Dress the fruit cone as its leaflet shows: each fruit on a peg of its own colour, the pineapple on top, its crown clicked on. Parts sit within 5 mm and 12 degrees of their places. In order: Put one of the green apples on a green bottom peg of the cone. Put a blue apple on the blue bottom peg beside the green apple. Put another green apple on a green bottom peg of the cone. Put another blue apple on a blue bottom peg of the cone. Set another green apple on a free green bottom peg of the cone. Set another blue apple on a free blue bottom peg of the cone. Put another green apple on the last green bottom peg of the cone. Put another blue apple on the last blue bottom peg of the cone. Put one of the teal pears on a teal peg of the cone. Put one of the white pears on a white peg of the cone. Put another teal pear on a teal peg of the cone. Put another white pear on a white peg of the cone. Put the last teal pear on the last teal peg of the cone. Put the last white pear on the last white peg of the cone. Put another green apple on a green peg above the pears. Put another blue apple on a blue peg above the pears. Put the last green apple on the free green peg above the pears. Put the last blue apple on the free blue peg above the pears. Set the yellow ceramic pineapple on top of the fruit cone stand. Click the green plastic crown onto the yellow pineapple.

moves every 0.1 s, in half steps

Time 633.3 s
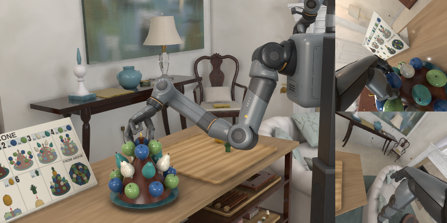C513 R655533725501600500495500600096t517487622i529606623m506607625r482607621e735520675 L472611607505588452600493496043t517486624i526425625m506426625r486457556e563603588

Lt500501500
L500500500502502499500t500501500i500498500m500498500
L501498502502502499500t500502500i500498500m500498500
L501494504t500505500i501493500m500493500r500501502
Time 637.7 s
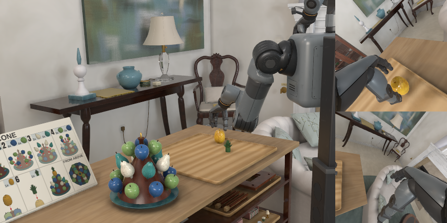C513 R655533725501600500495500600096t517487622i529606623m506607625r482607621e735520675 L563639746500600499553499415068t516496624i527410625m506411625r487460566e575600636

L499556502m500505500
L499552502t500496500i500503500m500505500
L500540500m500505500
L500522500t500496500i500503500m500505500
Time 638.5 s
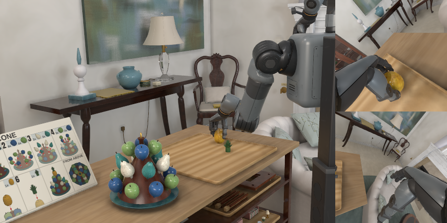C513 R655533725501600500495500600096t517487622i529606623m506607625r482607621e735520675 L563648746500600499553499415052t517489624i527418625m506423625r487460566e576600636

Lt500501500i500504500m500501500
Li500505500
Li500505499m500500499
Li499506500
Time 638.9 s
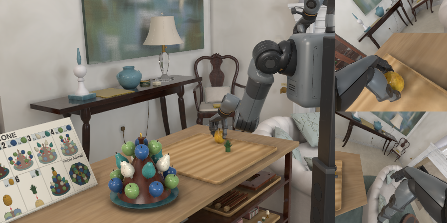C513 R655533725501600500496500600096t517487622i529606623m506607625r482607621e735520675 L563648746500600499553499415050t516490624i526423625m506424625r487460566e576600636

Li499506500
Lt501497500i500501500m500502500
L499498498t501490499i500502499m500504499r500500498
L495478489t501483499i500505499m500507499r500500497
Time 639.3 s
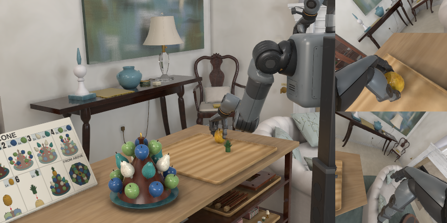C513 R655533725501600500496500600096t517487622i529606623m506607625r482607621e735520675 L563648746500600499553499415048t517490624i526424625m506425624r487460566e575600636

L486456477t501483498i499507499m500507498
L470450450t501483498i499510499m500509498r500500497
L457456422m500510498r500500497
L452462411i499510498r500500497
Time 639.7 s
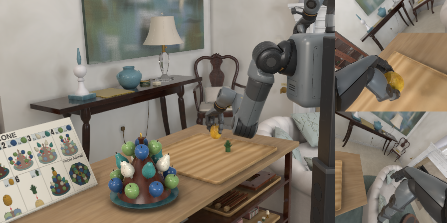C513 R655533725501600500496500600096t517487622i529606623m506607625r482607621e735520675 L555637733500600499553499415046t517488624i526425625m506425625r487460561e572603626

L450462410r500500497e472512425
L450464410e473506427
L450464410t501482498r500499498e479504429
L450464410500498500500e482500430
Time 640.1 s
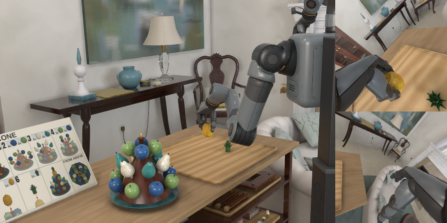C513 R655533725501600500495500600096t517487622i529606623m506607625r482607621e735520675 L543629714500600500553500415046t517488624i526425625m506426625r487459559e567605610

L450464410
L450464410i499508499r500499498
L450464410
L450464410
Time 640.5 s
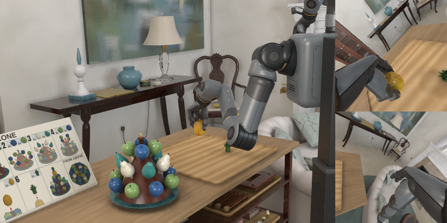C513 R655533725501600500495500600096t517487622i529606623m506607625r482607621e735520675 L533621697500600500554500416046t517488624i526425625m506426625r487458557e564604594

L450464412498498501500
L450464412
L450464412
L450464412
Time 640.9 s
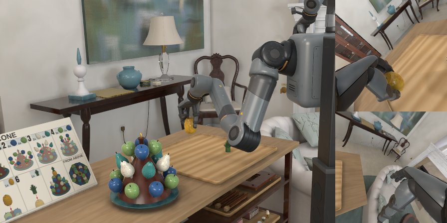C513 R655533725501600500495500600096t517487622i529606623m506607625r482607621e735520675 L520612675500600500555500416046t517488624i526425625m506426625r487458556e563601580

L450464410
L450464410
L450464412500498500500
L452464411
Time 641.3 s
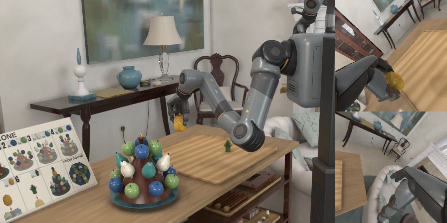C513 R655533725501600500495500600096t517487622i529606623m506607625r482607621e735520675 L508603655500600500556500417046t517488624i526425625m506426625r487458556e564596569

L452464409
L450464412498498501500
L450464412
L450464412
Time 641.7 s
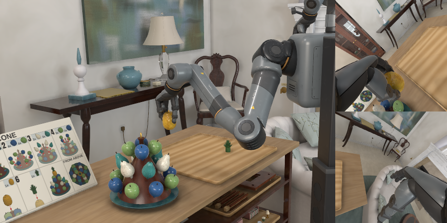C513 R655533725501600500495500600096t517487622i529606623m506607625r482607621e735520675 L497595636500600500556500417046t517488624i526425625m506426625r487458556e564592562

L450464410
L450464410
L450464410
L450464412500498500500
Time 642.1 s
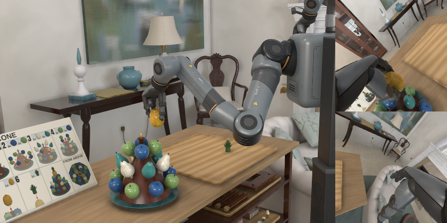C513 R655533725501600500495500600096t517487622i529606623m506607625r482607621e735520675 L487587618500600500556500417046t517488624i526425625m506426625r487458556e561586556

L450464412
L450464412
L454468417
L465490439498498501500
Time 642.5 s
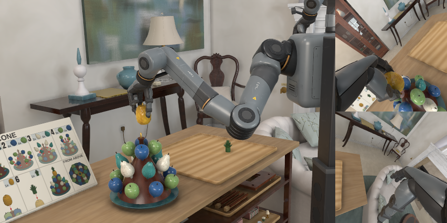C513 R655533724501600500495500600096t517487622i529606623m506607625r482607621e735520675 L475579598500600500557500418046t516488624i526425625m506426625r487458556e557580552

L480510464
L492514484
L497508495
hold
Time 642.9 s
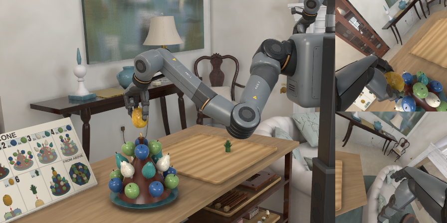C513 R655533725501600500496500600096t517487622i529606623m506607625r482607621e735520675 L473581594500600500557500418046t516488624i526425625m506426625r487458556e557579552

hold
hold
L502518501
L502534501499500498500
L501538502
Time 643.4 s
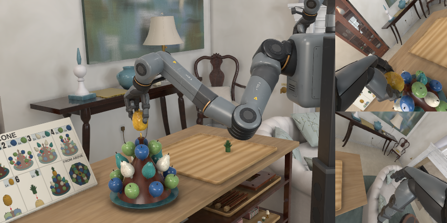C513 R655533724501600500496500600096t517487622i529606623m506607625r482607621e735520675 L473585594501600499558499418046t516488624i526425625m506426625r487458556e558580552

L501532502
L500528500
L500524500
L500516500
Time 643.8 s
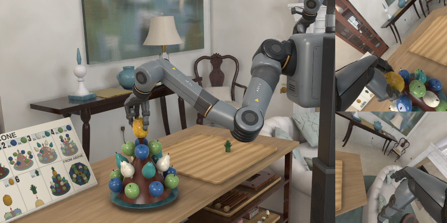C513 R655533724501600500496500600096t517487622i529606623m506607625r482607621e735520675 L473591595501600499558499418046t516488624i526425625m506426625r487458556e560582553

hold
hold
hold
L500502500500502500500t500487499i500506499m500507498r500499500
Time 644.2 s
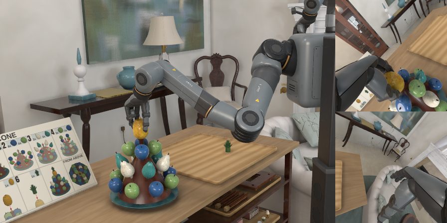C513 R655533725501600500495500600096t517487622i529606623m506607625r482607621e735520675 L473591595501600499557499418046t516488624i526425625m506426625r487458556e560583553

Lt500496500i500502500m500502500
L500502500500502500500t500501500i500499500m500499500r500501500
L500502500500504500500t500501500r500501500
L499500498t500501500i500498500m500498500
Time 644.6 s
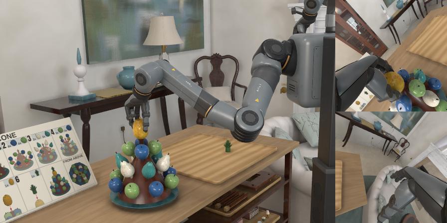C513 R655533725501600500495500600096t517487622i529606623m506607625r482607621e735520675 L473591595501600499556499417049t516490624i526424625m506425625r487458556e560582553

L499498498500502500500t500502500i500497500m500497500
L500492500t500505500i501493500m500493500r500500502
L502484501i501492500m500491500r500501505
L505474505500498500500t501501500r500500506
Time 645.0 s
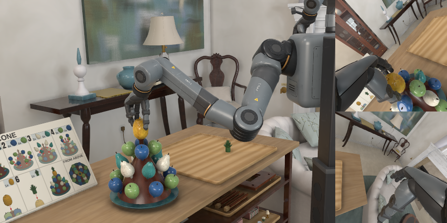C513 R655533725501600500495500600096t517487622i529606623m506607625r482607621e735520675 L473589595501600499555499416060t516494624i527417625m506418625r487459559e559581552

L512470513t501497500i500498500m500497500r500501506
L531480539500508500500r500501505
L550498564502518499500t500498500
L561518577502524501500r500500502
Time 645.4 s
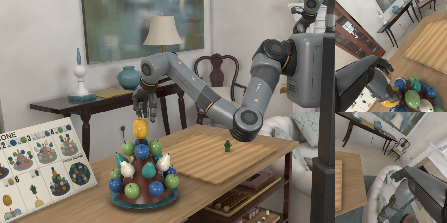C513 R655533724501600500496500600096t517487622i529606623m506607625r482607621e735520675 L481585605500600500548500412060t517492624i527415625m506415625r487460566e559582553

L564532580502526501500
L564538580502526499500r500500501
L564540578502526499500
L564540578502526499500
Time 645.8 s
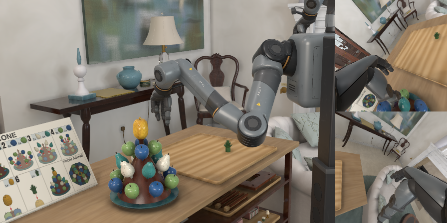C513 R655533725501600500496500600096t517487622i529606623m506607625r482607621e735520675 L494592620500600501532501405060t517492624i527415625m506415625r487460567e565587555

L564540578502526499500e512522522
L562538581502526499500
L564538580502526499500
L564540578504526499500
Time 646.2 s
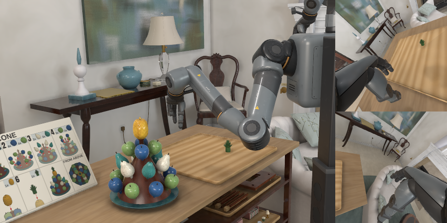C513 R655533725501600500496500600096t517487622i529606623m506607625r482607621e735520675 L510601640500600502510502401060t517492624i527415625m506415625r487460567e567592560

L564540578504526501500
L564538578502526501500
L562538579502526499500
L562540579502526499500
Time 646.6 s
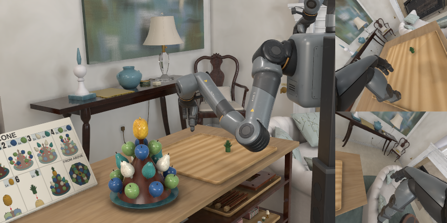C513 R655533724501600500496500600096t517487622i529606623m506607625r482607621e735520675 L524610657501600503490503401060t517492624i527415625m506415625r487460567e567595565

L562538579502526501500e489518538
L564538578502526501500
L564538578502526499500
L564538578502526499500
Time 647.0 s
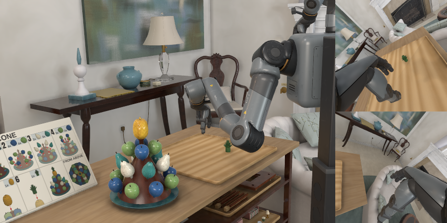C513 R655533725501600500496500600096t517487622i529606623m506607625r482607621e735520675 L537617672501600504473504404060t517492624i527415625m506415625r487460567e564599573

L564538578502526501500
L562540579504526501500
L562540579504526499500
L562538581502526499500e491514568
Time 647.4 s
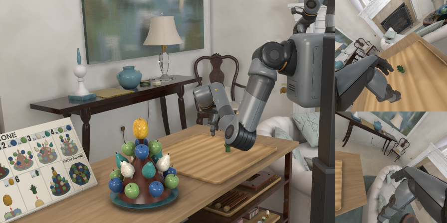C513 R655533724501600500496500600096t517487622i529606623m506607625r482607621e735520675 L553626692502600505452506413060t517492624i527415625m506415625r487460567e561601585

L564538578502524501500
L563540576502524501500
L558542572502526499500
L537544548502520499500
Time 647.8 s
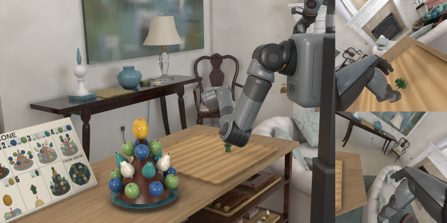C513 R655533725501600500496500600096t517487622i529606623m506607625r482607621e735520675 L567635708503600506436506424060t517492624i527415625m506415625r487460567e560603601

L516542523502514499500
L505528505502508499500
L500512500
L499506498
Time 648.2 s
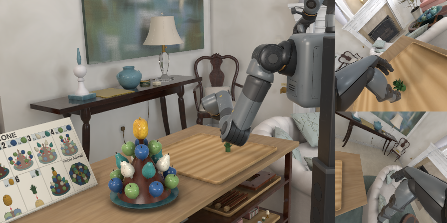C513 R655533724501600500495500600096t517487622i529606623m506607625r482607621e735520675 L568640710503600507432507427060t517492624i527415625m506415625r487460567e560603604

hold
hold
hold
L500524500t500498500i500502500m500503500
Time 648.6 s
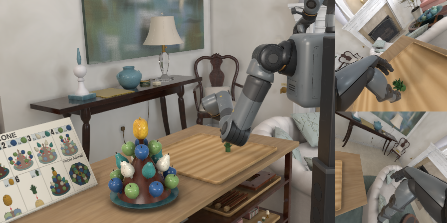C513 R655533725501600500495500600096t517487622i529606623m506607625r482607621e735520675 L568640710503600507432507427060t517492624i527415625m506415625r487460567e560603604

L499544502t500495500i500504500m500505500
L499552502502502499500m500505500
L501550502t500496500i500504500m500506500
L501542502t500496500i500505500m500506500
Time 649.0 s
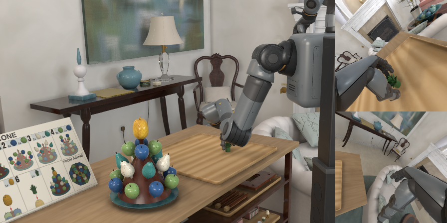C513 R655533725501600500495500600096t517487622i529606623m506607625r482607621e735520675 L568650710504600507432508427051t517487624i527419625m506421625r487460567e561603604

L501528502t500496500i500505500m500506500
L500516500t500496500i499506500m500506500
L500508500t500496500i499506500m500506500
Lt500496500i499506500m500506500
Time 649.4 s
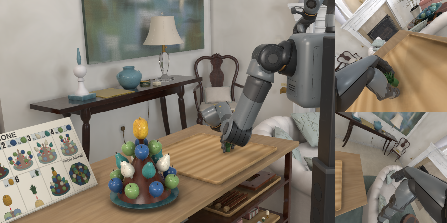C513 R655533725501600500495500600096t517487622i529606623m506607625r482607621e735520675 L568654710504600507432508427037t517482624i526428625m506429625r487460567e561604605

Lt500496500i499506500m500506500
Lt500495500i499506500m500506500
Lt500495500i499506500m500506500
Lt500495500i499507500m500506500
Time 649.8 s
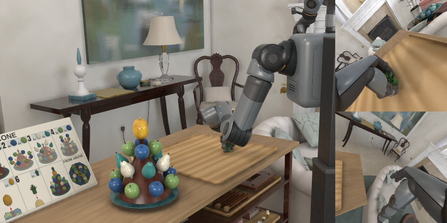C513 R655533725501600500496500600096t517487622i529606623m506607625r482607621e735520675 L568654710504600507432508427025t517477624i525434625m506436625r487460567e561604605

Lt500495500i499507500m500506500
Lt500495500i499507500m500506500
Lt500500499i500502499m500506499
Lt500494498i500504498m500502498
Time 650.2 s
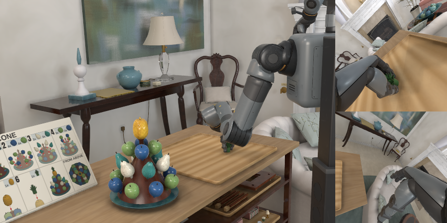C513 R655533725501600500496500600096t517487622i529606623m506607625r482607621e735520675 L568654710504600507432508427019t517476624i525440625m506442625r487460567e561604605

Lt501487497i499506497m500504497r500500498
Lt501483496i499507498m500505497r500500497
Lt501487498i500506499m500505498r500500497
L499498498t502485497i499508498m500506497r500500497
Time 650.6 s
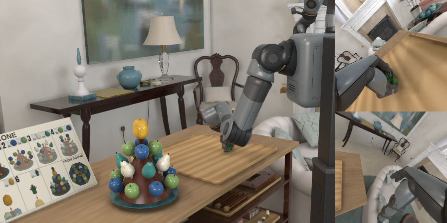C513 R655533725501600500496500600096t517487622i529606623m506607625r482607621e735520675 L568654710504600507432508427016t517474623i525440625m506442625r487460564e561604605

L494478493500496500500t503478494i499512496m500510495r500500497e502502491
L481456484500492500500t503474492i499514495m500512494r500500497e499500482
L458446467500484500500r500500497
L437448450500476500500r500500497
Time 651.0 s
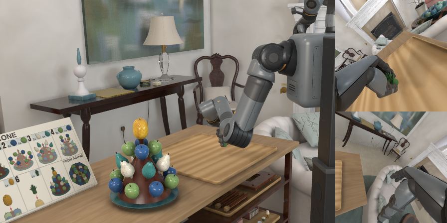C513 R656533725501600500496500600096t517487622i529606623m506607625r482607621e735520675 L561644705503600508439508421015t517473623i525440625m506442624r487460560e561604600

L429450440500472500500t503473490i499515494m500512494r500499497
L424452439500472500500t504470489i499517494m500514493
L425454441498472501500t505467487i498518493m500515492r500499499
L427454443498472501500t505466485i498519492m500516491r500499499e502490458
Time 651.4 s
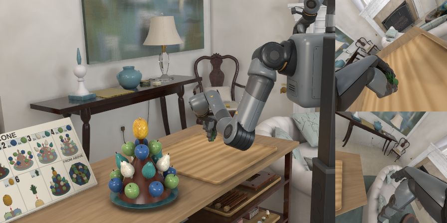C513 R655533724501600500495500600096t517487622i529606623m506607625r482607621e735520675 L544633692501600508457507410014t516472623i525440625m506442624r487459557e560601587

L427454441500472500500t505466486r500499499e504490462
L426454439500472500500i498520492r500499499
L428452438500472500500
L430452438500472500500
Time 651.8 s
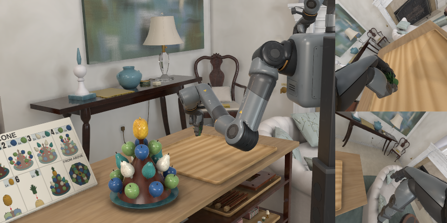C513 R655533724501600500495500600096t517487622i529606623m506607625r482607621e735520675 L528622679499600508478508403014t516472623i525440625m506442624r486458556e561599578

L431454435498472501500
L435454432498472501500
L438452429500470500500t505469488i499518493m500514493
L438452429500470500500t504474491i499515494m500512494r500499500
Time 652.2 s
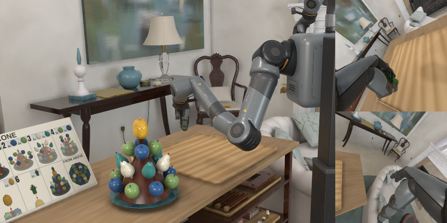C513 R655533725501600500495500600096t517487622i529606623m506607625r482607621e735520675 L513611664497600508500508400014t517472623i525440625m506442624r486457556e561596571

L442452426500472500500t504471489i499517493m500513493e501490479
L443452424498472501500t505467487i498519493m500515493e499490482
L447452423498472501500t504471489i499517493m500513493
L448452420500472500500t505468487i498519492m500515492
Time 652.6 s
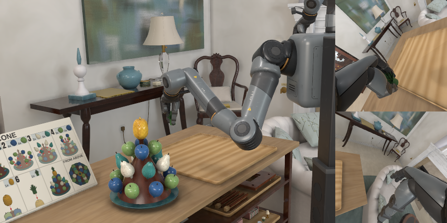C513 R655533725501600500496500600096t517487622i529606623m506607625r482607621e735520675 L500600647496600506521507403014t517472623i525440625m506442624r486457556e562594566

L452452419500470500500t504469488i498519493
L454452417500470500500t503476492i499515495m500511495
L456452417500472500500t504474491m500512494
L457454416498472501500t503476492m500511495
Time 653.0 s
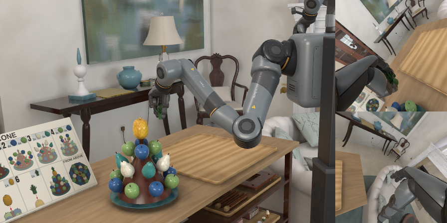C513 R655533724501600500495500600096t517487622i529606623m506607625r482607621e735520675 L491590631495600506540508409014t517472623i525439625m506442624r486457556e562590561

L459454416498472501500
L459454414500472500500t503474491i499516494m500512494
L459454414500472500500t503475492
L461454415498472501500t503476492i499515495m500511495
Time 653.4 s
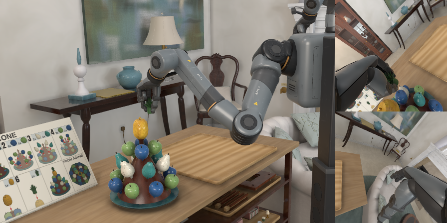C513 R655533725501600500495500600096t517487622i529606623m506607625r482607621e735520675 L481579612494600505559507419015t517472623i525440625m506442624r486457556e560586557

L461452415498472501500
L462458419500472500500
L473484443500478500500
L486510469500484500500
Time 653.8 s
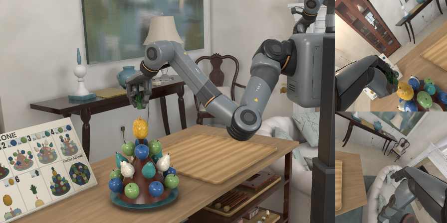C513 R655533724501600500495500600096t517487622i529606623m506607625r482607621e735520675 L473571595493600503574507433015t517472623i525439625m506442625r486457556e558581553

L493514487498490501500
hold
L500504500500498500500
hold
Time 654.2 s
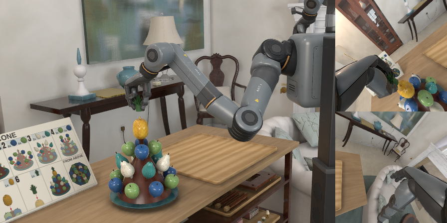C513 R655533725501600500496500600096t517487622i529606623m506607625r482607621e735520675 L473573594493600502577507436015t517472623i525439625m506442625r486457556e559582553

hold
hold
L502518501
L507534502499500502500
L504534501
